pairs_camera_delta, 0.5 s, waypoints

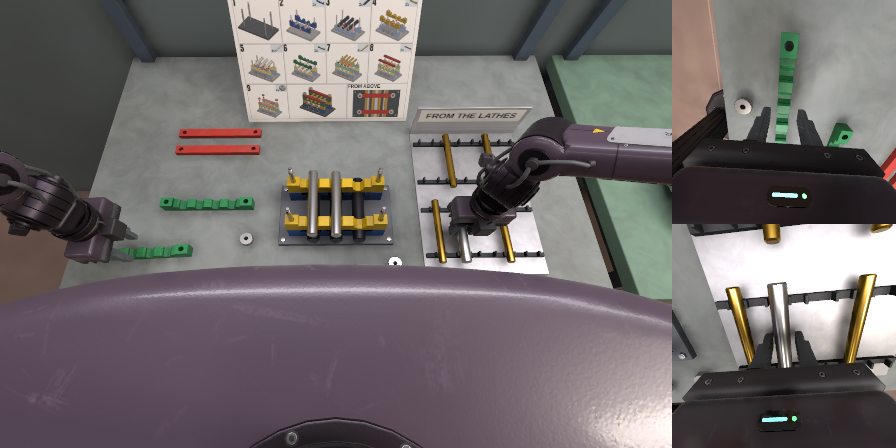R 282 11 698, 0 37 93, 100 -1 0, 31. L -434 47 650, 0 38 93, -5 -93 37, 38. Base. Head 0 68. Camera 671, 0 -37 -93

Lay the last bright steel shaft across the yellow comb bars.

R: position x=-1 y=-3 z=-7 rotation rx=+0.1 ry=-0.3 rz=+0.4 grip=-31 | L: position x=+0 y=+0 z=+0 rotation rx=-0.1 ry=+0.0 rz=+0.0 | base forward=+0 left=+0 turn_left=+0.0
